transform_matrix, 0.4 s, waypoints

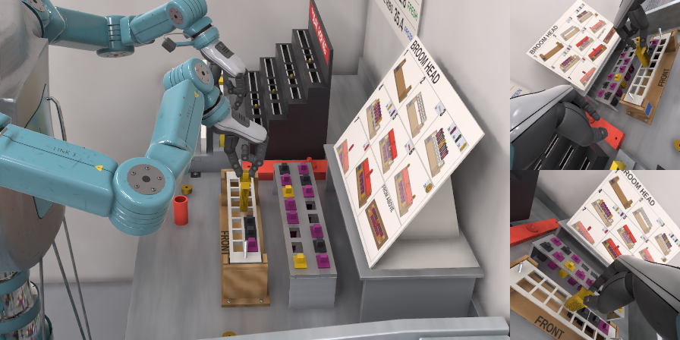R 518 -9 178, 0 0 -100, 100 -3 0, 1, tips 15 34 124, 16 56 126, 7 44 63. L 488 239 202, 0 0 -100, -90 43 0, 9, tips 15 -30 125, 15 -63 125, 6 -44 74. Base. Camera 461 -1185 899, 5 85 -52, 100 -5 2
right matrix: 0.034 0.999 0.001 0.518 0.999 -0.034 0.002 -0.009 0.002 0.001 -1.000 0.178; gripper: 0.001; thumb: 0.015 0.034 0.124; index: 0.016 0.056 0.126; middle: 0.007 0.044 0.063
left matrix: -0.429 -0.903 -0.001 0.488 -0.903 0.429 0.001 0.239 0.000 0.002 -1.000 0.202; gripper: 0.009; thumb: 0.015 -0.030 0.125; index: 0.015 -0.063 0.125; middle: 0.006 -0.044 0.074
base: 0.000 0.000 0.000

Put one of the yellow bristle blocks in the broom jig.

right matrix: 0.034 0.999 0.030 0.525 0.999 -0.034 0.014 -0.015 0.015 0.029 -0.999 0.173; gripper: 0.000; thumb: 0.016 0.042 0.122; index: 0.017 0.048 0.123
left index: 0.016 -0.064 0.125; middle: 0.006 -0.044 0.075
